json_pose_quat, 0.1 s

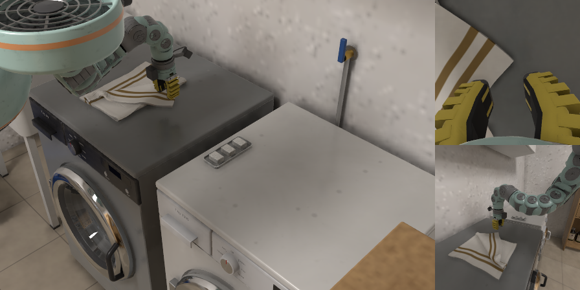R 616 71 66, 7 3 -100, 0 -100 -4, 32. Camera -248 -1064 958, 54 57 -62, 72 -69 -1
{"arm": {"position": [0.616, 0.071, 0.066], "rotation": [0.018, -0.999, 0.003, -0.035], "gripper": 0.032}}

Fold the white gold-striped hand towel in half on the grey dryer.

{"arm": {"position": [0.616, 0.071, 0.061], "gripper": 0.031}}
